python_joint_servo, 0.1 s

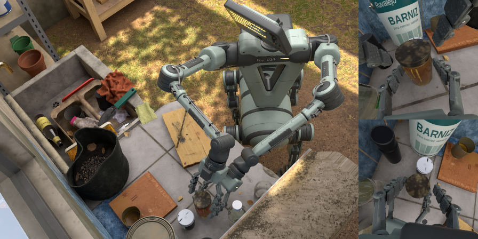R joints -57 146 63 77 88 -83 78, 714 -288 115, 39 -33 -86, -64 -77 0, 85. L joints 110 -8 -122 64 -92 12 -140, 717 -289 51, 55 -69 -48, -79 -62 -1, 79. Torso joints 280. Camera 1181 -175 1303, -55 -15 -82, -5 99 -14
right.servo_j([-0.990, 2.549, 1.101, 1.341, 1.534, -1.450, 1.357])
right.gripper.move(0.085)
left.servo_j([1.922, -0.132, -2.121, 1.115, -1.607, 0.209, -2.449])
left.gripper.move(0.079)
torso.move(0.280)

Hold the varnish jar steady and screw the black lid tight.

right.servo_j([-0.978, 2.558, 1.106, 1.332, 1.554, -1.476, 1.375])
left.servo_j([1.922, -0.131, -2.122, 1.117, -1.609, 0.209, -2.446])
